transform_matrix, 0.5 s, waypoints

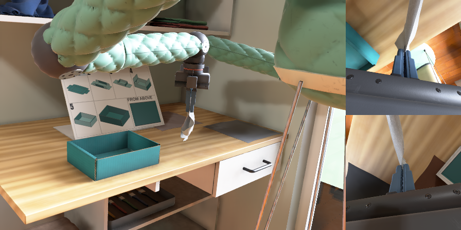R 704 -387 964, -9 12 -99, 81 59 0, 2. L 583 -216 962, 0 0 -100, -81 -59 0, 3. Base. Camera -83 670 1221, 62 -74 -25, -75 -65 7
right matrix: -0.579 0.810 -0.093 0.704 0.801 0.586 0.122 -0.387 0.153 -0.004 -0.988 0.964; gripper: 0.002
left matrix: 0.585 -0.811 -0.001 0.583 -0.811 -0.585 0.000 -0.216 0.000 0.001 -1.000 0.962; gripper: 0.003
base: 0.000 0.000 0.000

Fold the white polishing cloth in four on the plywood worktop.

right matrix: -0.779 0.616 -0.120 0.737 0.609 0.788 0.090 -0.330 0.150 -0.003 -0.989 0.964; gripper: 0.000
left matrix: 0.788 -0.616 -0.002 0.574 -0.616 -0.788 0.000 -0.201 -0.002 0.002 -1.000 0.962; gripper: 0.004
